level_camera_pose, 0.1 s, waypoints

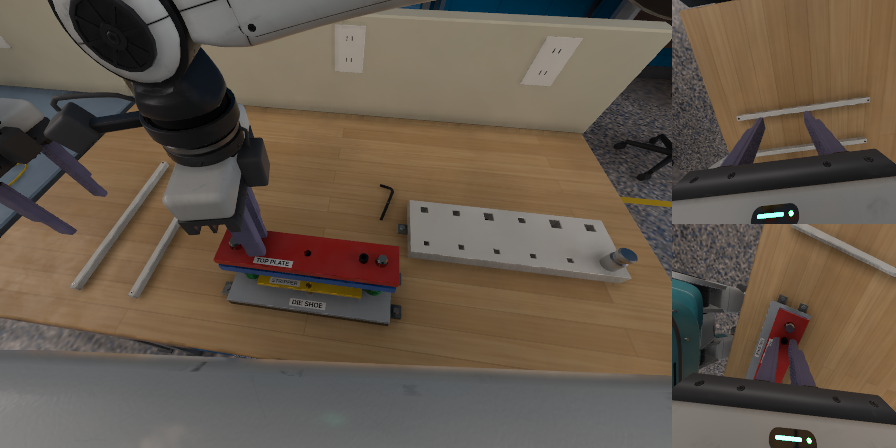R -112 313 184, 0 100 -1, -8 1 100, 18. L -449 362 276, 0 100 0, 14 0 99, 73. Camera 450, 0 83 56, 100 0 0
R472578296500600499492501600018 L388590319500600500514500599073

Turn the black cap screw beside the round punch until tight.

R472578297500600500448500585018 L388590319501600500514500599073
